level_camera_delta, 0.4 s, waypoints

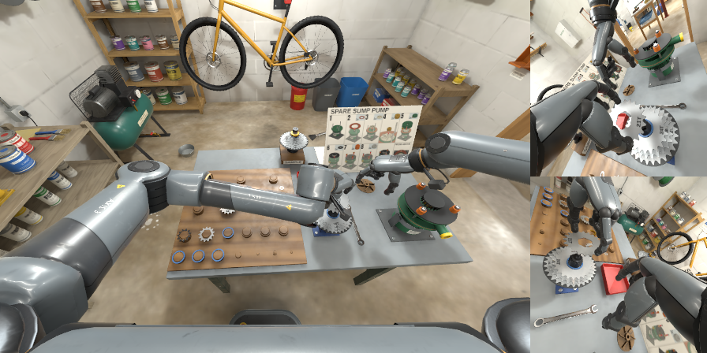R 357 498 377, 1 100 0, -80 1 61, 50, tips 16 1 124, 28 91 125, 6 44 75, -13 40 66. L 219 499 328, 10 99 10, -76 15 -63, 44, tips 17 -6 122, 28 -90 121, 6 -45 63, -14 -43 57. Base. Head 0 50. Camera 706, 0 77 64, 100 0 0

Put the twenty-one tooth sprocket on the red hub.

R500500500500500500499t500501500i500500500m500500500r500500500 L514534496501500498486t502487498i499518498m500500500r500500500 B500500500 E500500
